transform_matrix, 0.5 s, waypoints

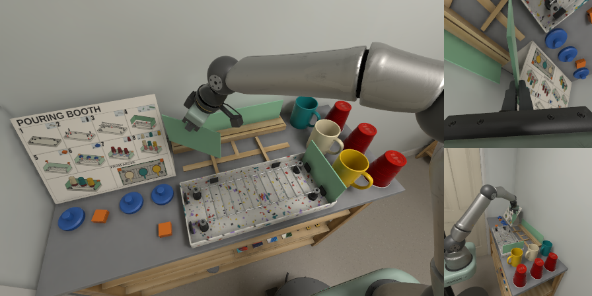R 609 365 237, 32 39 -87, -77 64 0, 3. Base. Camera 162 392 682, 60 -16 -78, -28 -96 -1
matrix: -0.551 -0.771 0.320 0.609 -0.667 0.637 0.386 0.365 -0.501 -0.001 -0.865 0.237; gripper: 0.003
base: 0.000 0.000 0.000

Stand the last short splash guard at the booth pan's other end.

matrix: -0.828 -0.291 0.480 0.492 -0.250 0.957 0.147 0.415 -0.502 0.002 -0.865 0.198; gripper: 0.004
